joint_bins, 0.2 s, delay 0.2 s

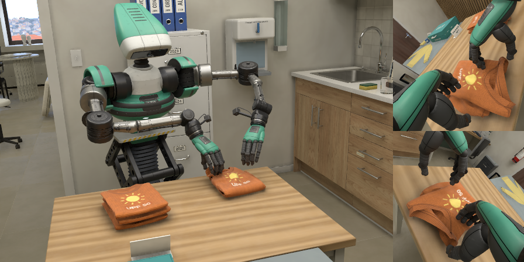R joints 79 20 -87 104 -144 75 -106, 484 78 53, 0 5 -100, 97 26 1, 58, tips 15 10 124, 21 83 125, 4 83 126, -12 83 122, -28 86 109. L joints 104 63 -111 97 119 -35 -36, 544 205 79, 3 -13 -99, -60 79 -12, 58, tips 15 -11 124, 21 -83 125, 4 -83 125, -12 -83 122, -27 -86 109. Torso joints 229. Base. Camera 1730 -707 641, -83 48 -28, 51 86 -4

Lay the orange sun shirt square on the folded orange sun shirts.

127 128 127 134 127 133 133 153 128 128 128 128 128 128 128 128 128 128 128 128 128 128 128 122 126 135 120 139 119 108 154 128 128 128 128 128 128 128 128 128 128 128 128 128 128 128 128 128 128 128
